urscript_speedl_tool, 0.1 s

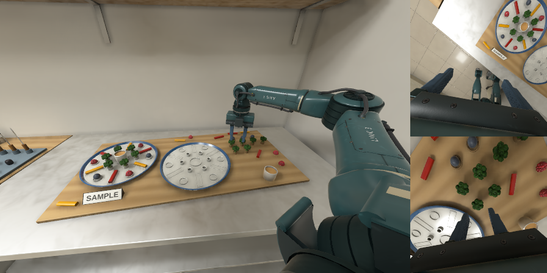R 148 325 536, 1 100 -1, 95 -1 -31, 43. L -443 60 195, 0 100 0, 85 0 53, 110. Base. Head -32 31. Camera 429, 0 51 86, 100 0 0

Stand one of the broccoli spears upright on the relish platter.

speedl(in_tool([0.010, -0.002, 0.021, 0.00, 0.00, 0.00]), a=5) # right
rq_move(154) # right
speedl(in_tool([0.000, 0.000, 0.000, 0.00, 0.00, 0.00]), a=5) # left
rq_move(0) # left
set_base([0.000, 0.000, 0.00])
set_head([0.00, 0.00])
